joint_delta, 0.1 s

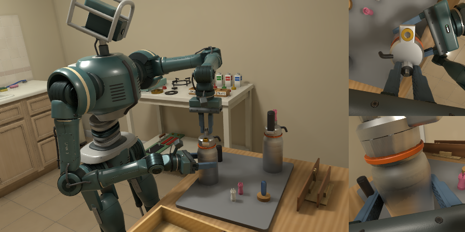R joints 2 16 -36 107 -138 21 -28, 450 34 104, 66 74 -16, 75 -66 0, 74. L joints 97 23 -94 97 -83 87 -6, 441 48 221, -1 -1 -100, -99 -17 1, 20. Torso joints 474. Base. Camera 909 -864 631, -52 79 -32, 85 53 -9

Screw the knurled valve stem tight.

R500500501501500504502491 L488503514502489507207480 B500500500
